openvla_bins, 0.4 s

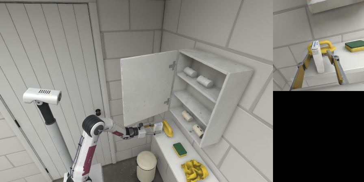R 170 312 1135, 93 -3 36, 32 50 -80, 68. Camera 1979, 1 -85 -53

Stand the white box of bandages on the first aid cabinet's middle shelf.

129 128 128 128 128 129 49
